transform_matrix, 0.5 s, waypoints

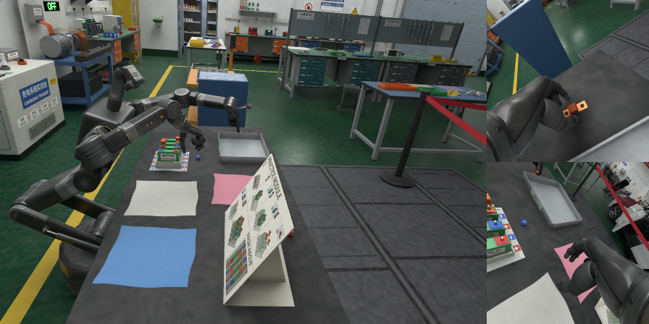R 500 -261 963, 0 0 -100, 82 57 0, 49, tips 14 15 124, 24 79 125, 6 79 125, -10 40 66, -22 39 60. L 740 355 832, 20 -1 -98, -5 -100 0, 23, tips 15 -20 124, 15 -73 126, 6 -44 74, -10 -40 66, -21 -39 60. Base. Camera 606 -1497 1513, 9 90 -44, 100 -6 8
right matrix: -0.575 0.818 0.003 0.500 0.818 0.575 -0.001 -0.261 -0.002 0.002 -1.000 0.963; gripper: 0.049; thumb: 0.014 0.015 0.124; index: 0.024 0.079 0.125; middle: 0.006 0.079 0.125; ring: -0.010 0.040 0.066; little: -0.022 0.039 0.060
left matrix: 0.978 -0.046 0.202 0.740 -0.044 -0.999 -0.013 0.355 0.202 0.004 -0.979 0.832; gripper: 0.023; thumb: 0.015 -0.020 0.124; index: 0.015 -0.073 0.126; middle: 0.006 -0.044 0.074; ring: -0.010 -0.040 0.066; little: -0.021 -0.039 0.060
base: 0.000 0.000 0.000

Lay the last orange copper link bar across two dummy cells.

right matrix: -0.575 0.818 0.003 0.500 0.818 0.575 -0.002 -0.261 -0.003 0.001 -1.000 0.963; thumb: 0.015 0.015 0.124; middle: 0.006 0.078 0.125; little: -0.021 0.039 0.060
left matrix: 0.978 -0.045 0.202 0.740 -0.043 -0.999 -0.013 0.355 0.202 0.004 -0.979 0.817; gripper: 0.022; little: -0.021 -0.039 0.059
